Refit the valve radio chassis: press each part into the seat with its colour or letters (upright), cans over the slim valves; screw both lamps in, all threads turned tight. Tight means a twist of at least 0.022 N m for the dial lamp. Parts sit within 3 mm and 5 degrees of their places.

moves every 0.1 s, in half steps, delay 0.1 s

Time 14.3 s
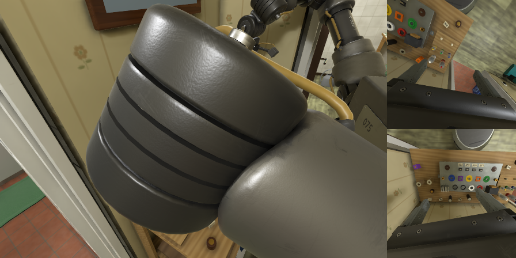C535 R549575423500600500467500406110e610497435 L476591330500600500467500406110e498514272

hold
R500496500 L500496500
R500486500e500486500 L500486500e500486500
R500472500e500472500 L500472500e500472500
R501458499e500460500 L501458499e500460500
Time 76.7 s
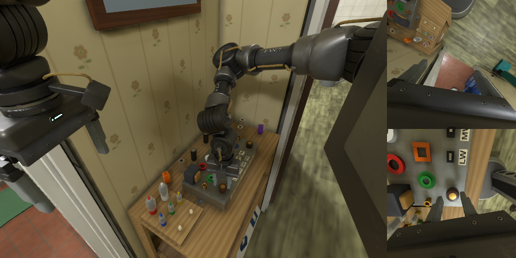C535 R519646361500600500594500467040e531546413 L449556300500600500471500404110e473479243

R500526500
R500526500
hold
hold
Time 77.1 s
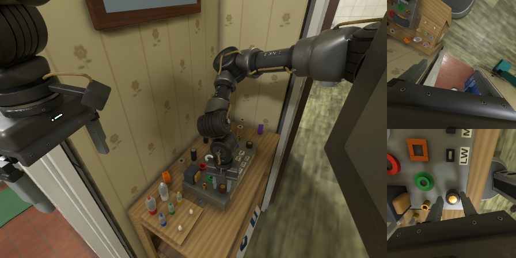C535 R519651361500600500594500467041e531549412 L449555299500600500471500404110e473479243

R501500499
R501500499500500500460
hold
hold
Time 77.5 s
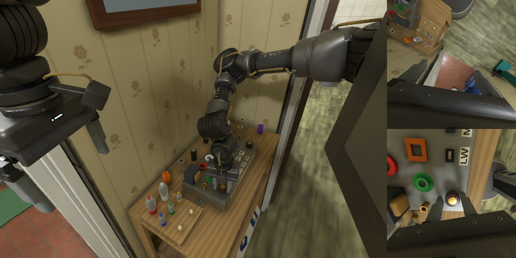C535 R519651361500600500594500467040e531550412 L449555299500600500471500404110e473479243

R496500501501500501500
hold
hold
hold
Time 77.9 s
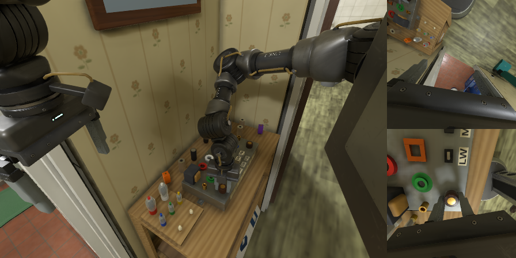C535 R519651360500600500595500467033e531550412 L449555299500600500471500404110e473479243

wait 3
R496500501501500501510
R496500501501500501508
hold
R499500501500500500500
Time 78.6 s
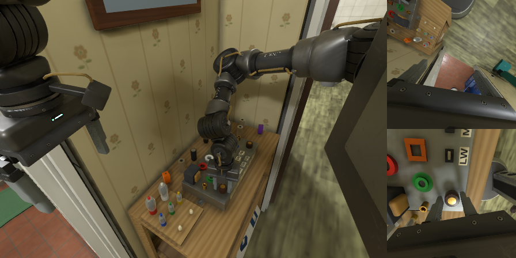C535 R519651360500600500595500467043e531550412 L449555299500600500471500404110e473479243

R500500500
hold
hold
hold
R500478500
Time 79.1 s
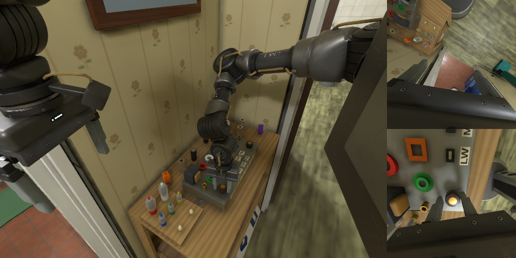C535 R519652361500600500595500467041e531550412 L449555299500600500471500404110e473479243

R497454500499506501500
R483434505494518503500e506446519
R467430511490530504500
R442442522488538505500
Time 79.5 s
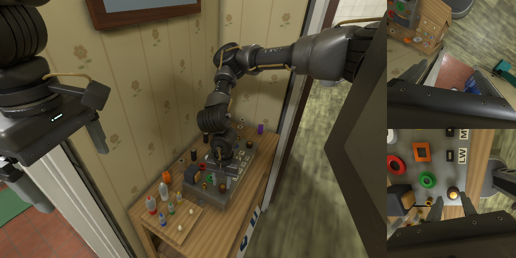C535 R517643361499600498593501462041e532544414 L449556299500600500471500404110e473479243

R422462530488542505500
R406482536488544508500
R405496537490544509500
R404504540491544511500e505506503
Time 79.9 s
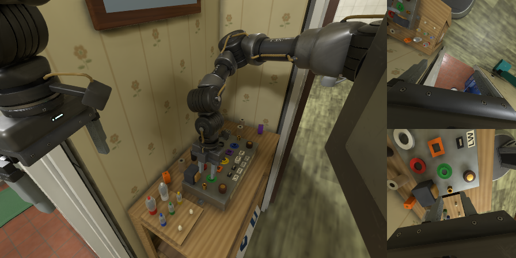C535 R502635366493599491578500437041e536537418 L449555299500600500471500404110e473479242

R403508539491542511500e497508497
R403510539492540512500e489510491
R405514537494534511500
R406520539497522505500
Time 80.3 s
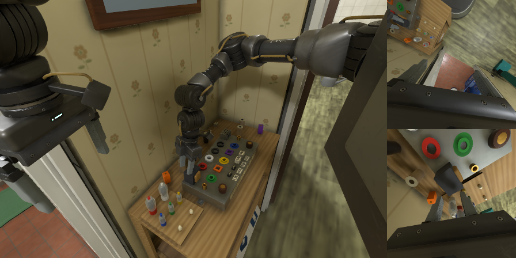C535 R482636375482598488555500416041e535539418 L449555299500600500471500404110e473479242

R410528538500508503500
R428534530
R449538521
R472534511
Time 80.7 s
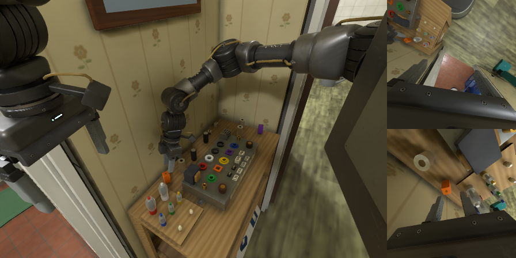C535 R464641382479597489546500411041e528543411 L449556299500600500471500404110e473479242

R488526505
hold
R500504500
R500500500
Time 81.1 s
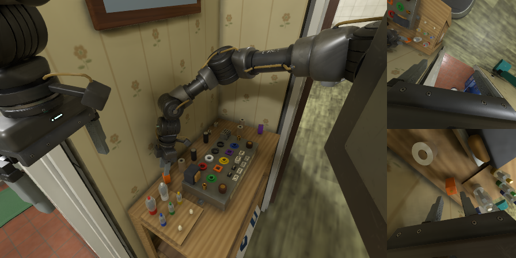C535 R460647384479597489546500411041e525547407 L449556299500600500471500404110e473479242

hold
R501504499
R501522499500498500500
R503544497e492522485
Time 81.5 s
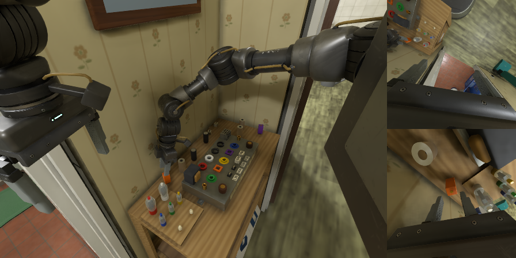C535 R460647384478597489547500412041e525547407 L449556299500600500471500404110e473479242

R503554497500498500500
R501550499
R500534500
R500516500
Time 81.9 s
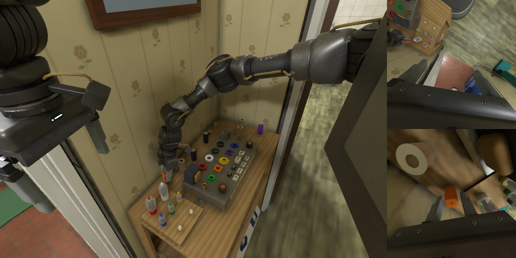C535 R461658384479597489548500412041e524553404 L449556299500600500471500404110e473479242

R500504500
hold
R501500499500500500460
hold
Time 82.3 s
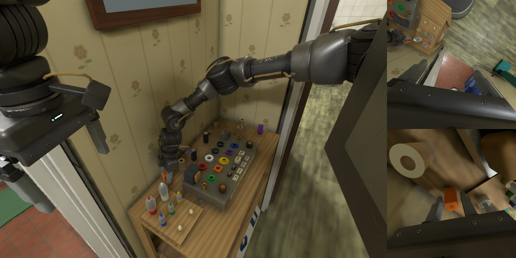C535 R460659383479597489548500412041e524554403 L449555299500600500471500404110e473479242

hold
hold
hold
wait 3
R500482500500498500500
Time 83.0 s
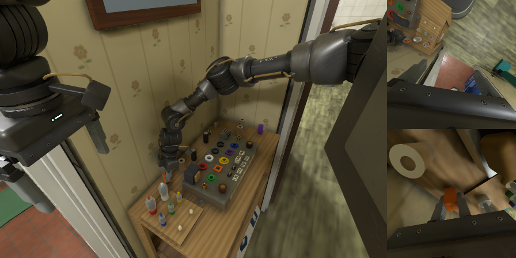C535 R461659383479597489548500412025e524554403 L449556299500600500471500404110e473479243

R501462499499496501500
R506434500497492500500
R513414499497486500500
R525402501497484500500e525430542
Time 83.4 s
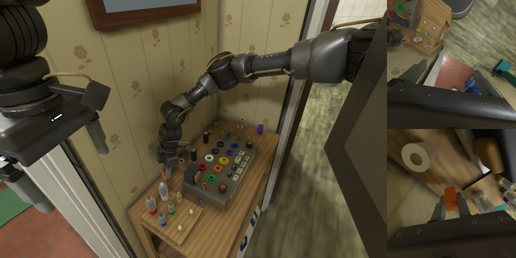C535 R461652383479597487550500414025e525550407 L449556299500600500471500404110e473479243

R540404502494482500500
R559414503494482500500
R578430506494482500500
R593454508496484498500
